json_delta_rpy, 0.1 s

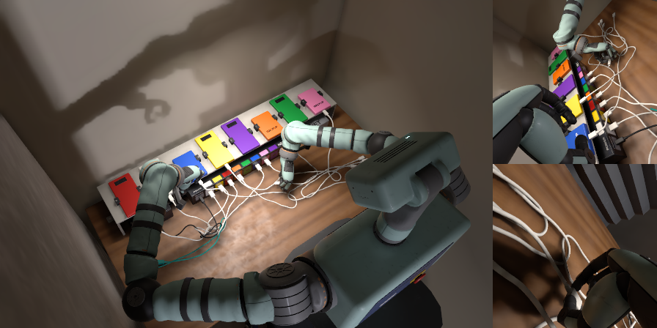R 428 -89 817, 15 26 -95, -86 51 0, 3, tips 15 28 90, 15 50 91, 6 38 53. L 473 228 1042, 9 2 -100, -26 97 0, 9, tips 15 -24 90, 14 -55 92, 5 -36 62. Base. Camera -86 446 2074, 44 -32 -84, -56 -83 2

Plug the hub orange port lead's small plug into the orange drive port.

{"right": {"position": {"x": 0.6, "y": -0.4, "z": 5.4}, "rotation": {"roll": 0.0, "pitch": 0.0, "yaw": -1.0}, "grip": 0.00}, "left": {"grip": 0.11}}
